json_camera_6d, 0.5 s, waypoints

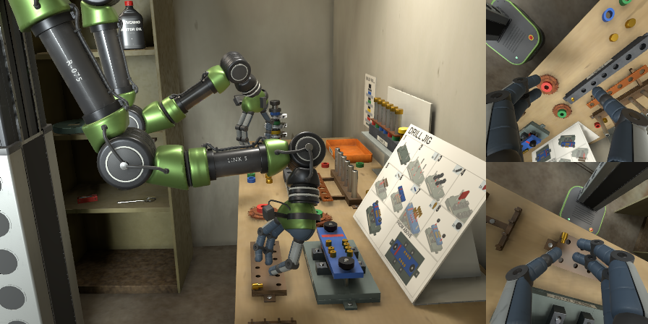R 55 207 911, -45 84 31, -46 -51 73, 18, tips 0 -16 144, 12 23 146, -12 15 146. L 42 -69 1375, 5 96 28, 75 -22 63, 78, tips 0 48 146, 12 -47 147, -12 -47 147. Base. Camera 531, -4 -96 -29
{"right": {"position": [0.055, 0.207, 0.911], "rotation": [-0.767, -0.186, -0.614, -0.458, -0.512, 0.727], "gripper": 0.018, "thumb": [0.000, -0.016, 0.144], "index": [0.012, 0.023, 0.146], "middle": [-0.012, 0.015, 0.146]}, "left": {"position": [0.042, -0.069, 1.375], "rotation": [-0.664, -0.184, 0.725, 0.747, -0.223, 0.627], "gripper": 0.078, "thumb": [0.000, 0.048, 0.146], "index": [0.012, -0.047, 0.147], "middle": [-0.012, -0.047, 0.147]}, "base": [0.000, 0.000, 0.000]}

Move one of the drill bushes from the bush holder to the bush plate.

{"right": {"position": [0.106, 0.183, 0.956], "rotation": [-0.948, 0.306, -0.084, -0.267, -0.625, 0.734], "gripper": 0.019, "thumb": [0.000, -0.018, 0.145], "index": [0.012, 0.017, 0.146], "middle": [-0.012, 0.017, 0.146]}, "left": {"position": [0.042, -0.070, 1.374], "rotation": [-0.664, -0.185, 0.725, 0.747, -0.222, 0.627], "gripper": 0.079, "thumb": [0.000, 0.048, 0.146], "index": [0.012, -0.047, 0.147], "middle": [-0.012, -0.047, 0.147]}, "base": [0.000, 0.000, 0.000]}
